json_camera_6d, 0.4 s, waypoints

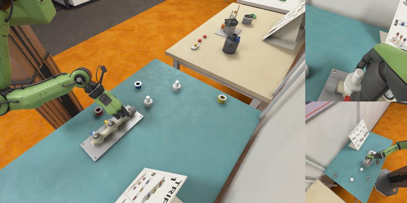R -128 45 713, 27 44 86, 66 57 -49, 20, tips 7 24 124, 18 73 125, 6 44 74, -10 41 66. Base. Camera 641, -4 -63 -77
{"arm": {"position": [-0.128, 0.045, 0.713], "rotation": [0.702, -0.699, 0.135, 0.659, 0.567, -0.494], "gripper": 0.020, "thumb": [0.007, 0.024, 0.124], "index": [0.018, 0.073, 0.125], "middle": [0.006, 0.044, 0.074], "ring": [-0.010, 0.041, 0.066]}, "base": [0.000, 0.000, 0.000]}

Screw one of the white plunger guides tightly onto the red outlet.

{"arm": {"position": [-0.129, 0.045, 0.712], "rotation": [0.712, -0.690, 0.127, 0.648, 0.577, -0.498], "gripper": 0.025, "thumb": [0.017, 0.019, 0.124], "index": [0.013, 0.077, 0.125], "middle": [0.006, 0.044, 0.073], "ring": [-0.010, 0.041, 0.065]}, "base": [0.000, 0.000, 0.000]}
